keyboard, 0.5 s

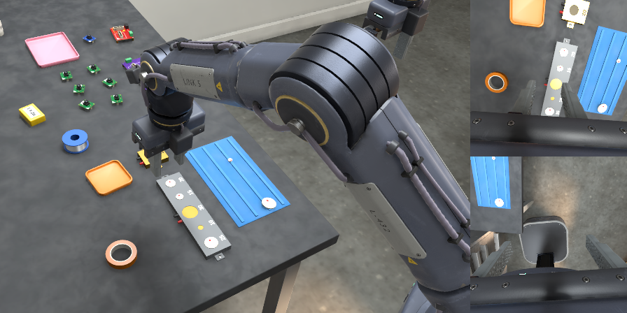R 294 471 744, 0 100 0, 74 0 67, 110. L -67 628 622, -5 99 13, 78 -4 62, 38. Camera 1544, 6 70 72, 100 -8 0

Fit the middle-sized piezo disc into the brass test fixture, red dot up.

L> a7 f81 w52 i2 e1 j1
